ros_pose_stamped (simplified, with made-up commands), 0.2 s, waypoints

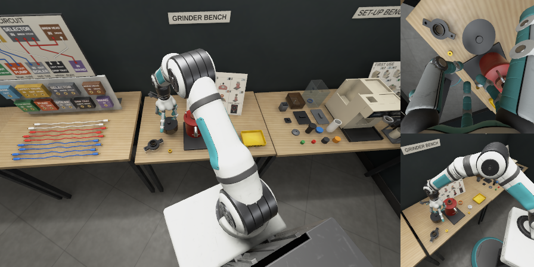R 681 52 250, 0 0 -100, -31 -95 0, 38, tips 0 -26 146, 113 -37 129, 16 22 147, -16 22 146, -112 -36 130. Base. Camera 9 158 1007, 53 -24 -82, -41 -91 0
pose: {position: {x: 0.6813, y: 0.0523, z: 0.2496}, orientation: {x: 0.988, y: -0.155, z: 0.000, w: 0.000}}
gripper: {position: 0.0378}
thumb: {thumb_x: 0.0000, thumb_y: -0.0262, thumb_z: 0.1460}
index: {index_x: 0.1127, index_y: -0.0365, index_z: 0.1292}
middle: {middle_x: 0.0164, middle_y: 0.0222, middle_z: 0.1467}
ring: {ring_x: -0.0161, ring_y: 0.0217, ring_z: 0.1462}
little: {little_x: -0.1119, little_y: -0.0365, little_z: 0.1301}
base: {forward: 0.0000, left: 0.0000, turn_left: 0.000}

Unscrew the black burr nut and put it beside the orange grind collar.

pose: {position: {x: 0.6835, y: -0.0055, z: 0.2565}, orientation: {x: 0.936, y: -0.353, z: 0.000, w: 0.001}}
gripper: {position: 0.0312}
thumb: {thumb_x: 0.0000, thumb_y: -0.0222, thumb_z: 0.1450}
index: {index_x: 0.1117, index_y: -0.0365, index_z: 0.1302}
middle: {middle_x: 0.0134, middle_y: 0.0181, middle_z: 0.1457}
ring: {ring_x: -0.0131, ring_y: 0.0187, ring_z: 0.1452}
little: {little_x: -0.1124, little_y: -0.0366, little_z: 0.1286}
base: {forward: 0.0001, left: 0.0001, turn_left: 0.000}
